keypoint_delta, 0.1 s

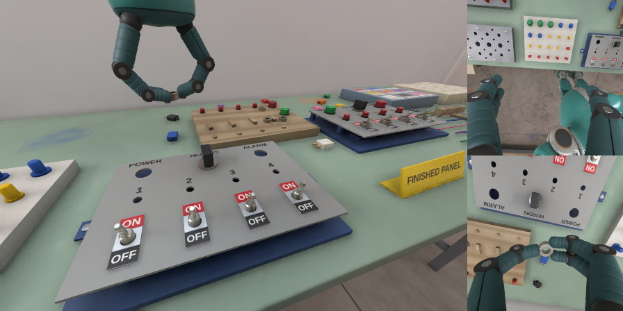R -87 65 249, 0 100 1, -84 1 -54, 12, tips 0 -16 129, 12 13 130, -12 15 131. L -360 -208 4, 0 100 0, 95 0 30, 126, tips 0 75 145, 12 -74 147, -12 -74 147. Base. Head -18 33. Camera 182, 0 55 84, 100 0 0

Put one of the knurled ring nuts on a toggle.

R499500477484500497516500499t500502500i500499500m500496499 L500500500 E500499
